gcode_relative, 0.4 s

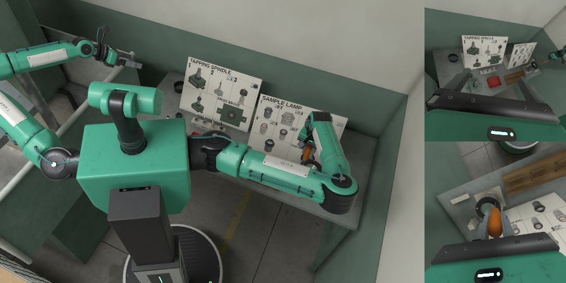R 207 -662 1089, -1 -1 -100, 65 76 -1, 25. L 562 42 1346, 23 -78 -58, -85 -45 27, 110. Base. Camera -562 -188 2283, 59 -5 -81, -9 -100 -1

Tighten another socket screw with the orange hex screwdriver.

T1 G91 G1 X-0.4 Y-0.2 Z-5.0 A0.0 B-0.5 C-27.2 S0.0
